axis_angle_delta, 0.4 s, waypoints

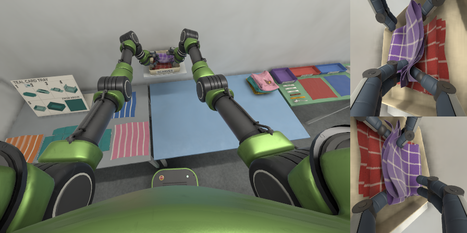R 873 -6 1112, 67 44 -60, 67 -3 74, 27, tips 0 -23 146, 12 22 147, -12 22 147. L 865 92 1100, 59 -55 -60, -69 3 -72, 0, tips 0 7 143, 12 -9 146, -12 -9 145. Base. Camera 102 -3 1672, 47 -2 -88, -4 -100 0

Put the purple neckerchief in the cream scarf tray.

right position: 0.1 -1.2 0.2; rotation: -0.70 0.16 -0.70 7.6; gripper: 2.7; thumb: 0.0 0.0 0.0; index: 0.0 0.1 0.0; middle: 0.0 0.0 0.0
left position: 0.0 0.0 0.0; rotation: -0.02 -1.00 0.02 0.7; thumb: 0.0 -0.9 -0.4; index: 0.0 0.8 -0.3; middle: 0.0 0.6 -0.3
base: -0.1 0.0 0.0
